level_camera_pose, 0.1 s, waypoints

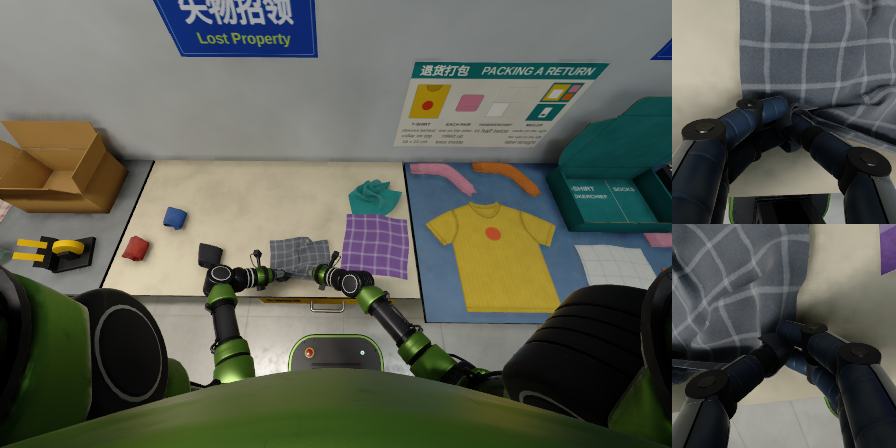R -59 922 275, -24 94 25, 91 31 -27, 0, tips 0 -3 145, 12 3 147, -12 6 147. L -213 922 287, 21 91 35, 97 -23 3, 0, tips 0 7 145, 12 -6 147, -12 -5 146. Base. Head 0 62. Camera 1755, 0 88 47, 100 0 0
R485730319476594525591531473000t500500500i500500500m500500500 L447730322521591535597477503000t500500500i500500500m500500500 B500500500 E500500

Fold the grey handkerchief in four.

R485731317476594525591531472000t500522486i500482490m500482491 L447731320520591535597477503001t500487494i500511495m500509496 E501500
